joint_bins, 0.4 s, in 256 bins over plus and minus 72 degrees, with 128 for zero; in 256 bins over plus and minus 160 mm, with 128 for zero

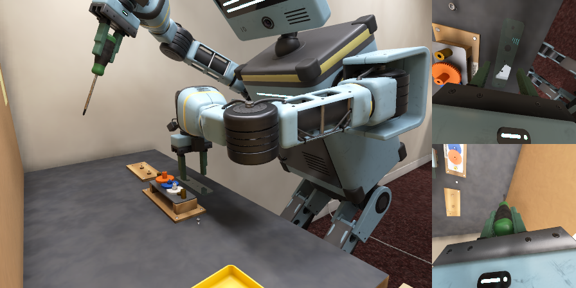R joints 149 18 -83 69 -84 94 -76, 614 -84 376, 40 12 -91, 69 61 39, 29. L joints 111 3 -85 99 -98 96 14, 408 -63 40, -1 1 -100, -99 -17 0, 57. Torso joints 360. Base. Camera 658 641 322, -41 -88 -25, -91 42 -2

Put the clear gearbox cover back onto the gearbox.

128 128 128 128 128 128 128 1 124 128 124 127 124 125 127 134 128 128 128 128
